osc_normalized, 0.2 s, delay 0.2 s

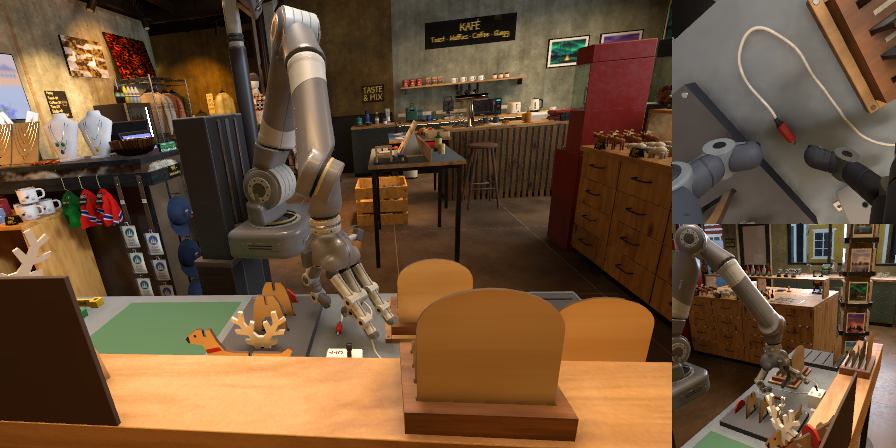R 313 -295 51, 3 -1 -100, 85 -52 3, 38, tips 0 -32 158, 30 118 162, 0 29 160, -30 124 157. Base. Camera 505 -911 454, -26 91 -32, 97 25 -8

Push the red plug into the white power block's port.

[0.011, -0.009, -0.090, 0.000, 0.000, 0.000, 0.50, 0.000, 0.000, 0.000, 0.000, 0.000, 0.000, 0.000, 0.000, 0.000, 0.000, 0.000, 0.000, 0.000, 0.000, 0.000]
